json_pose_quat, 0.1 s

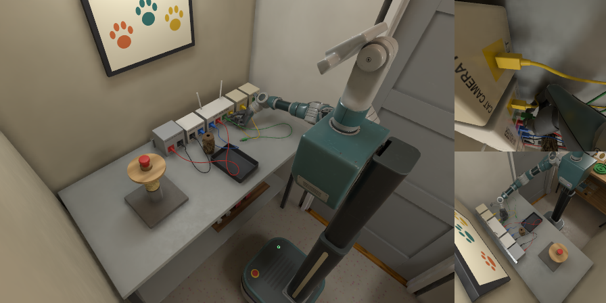R 686 -214 44, 59 81 -3, -12 5 -99, 1, tips 13 34 125, 16 56 127, 7 44 65, -10 43 58, -22 41 53. Base. Camera -91 598 961, 48 -49 -73, -70 -71 2
{"arm": {"position": [0.686, -0.214, 0.044], "rotation": [0.674, -0.667, 0.265, -0.173], "gripper": 0.001, "thumb": [0.013, 0.034, 0.125], "index": [0.016, 0.056, 0.127], "middle": [0.007, 0.044, 0.065], "ring": [-0.010, 0.043, 0.058], "little": [-0.022, 0.041, 0.053]}, "base": [0.000, 0.000, 0.000]}

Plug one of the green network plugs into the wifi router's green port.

{"arm": {"position": [0.690, -0.214, 0.044], "rotation": [0.674, -0.668, 0.265, -0.174], "gripper": 0.000, "thumb": [0.016, 0.044, 0.122], "index": [0.018, 0.045, 0.123], "middle": [0.006, 0.044, 0.066], "ring": [-0.010, 0.043, 0.057], "little": [-0.021, 0.041, 0.052]}}
